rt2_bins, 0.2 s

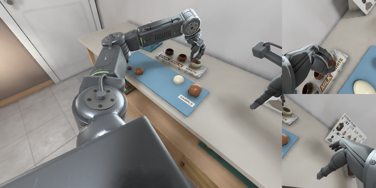R 468 74 206, 0 0 -100, 100 0 0, 81, tips 13 -10 103, 18 89 104, 3 90 105, -11 90 102, -24 88 86. L 573 391 115, 0 -1 -100, -100 5 0, 19, tips 13 -24 104, 20 -56 105, 5 -55 105, -8 -35 51, -18 -34 46. Base. Camera 89 70 444, 30 56 -77, 88 -47 0

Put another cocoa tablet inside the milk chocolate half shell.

0 128 128 128 128 128 128 0 128 128 128 128 128 128 128 128 128 128 128 128 128 128 128 143 159 128 128 128 146 242 128 128 128 128 128 128 128 128 128 128 128 128 128 128 128 128 128 128
